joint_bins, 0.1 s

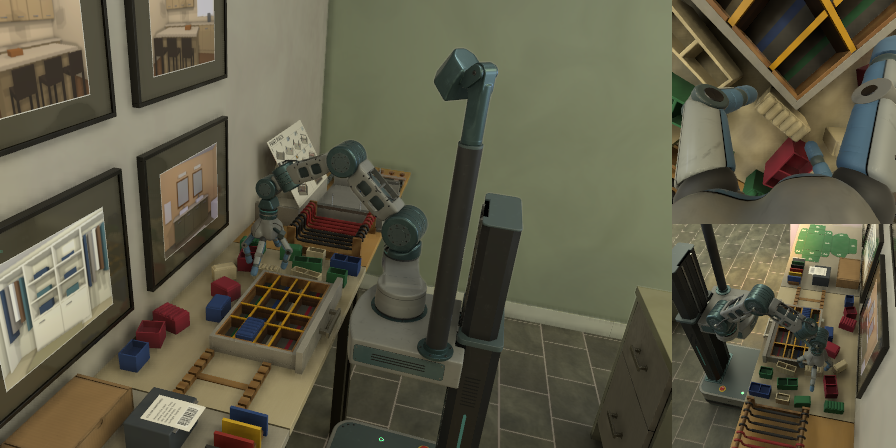R joints 79 -71 41 85 -6 55 -7, 539 -202 847, -1 7 -100, 100 7 0, 99, tips 0 -59 158, 124 0 138, 0 59 157, -124 0 138. Torso joints 563. Base. Camera -83 1344 1749, 22 -88 -41, -96 -28 7

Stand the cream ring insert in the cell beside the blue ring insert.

128 128 130 129 128 126 128 157 128 128 128 128 128 128 128 128 128 128 128 128 128 128 128 128
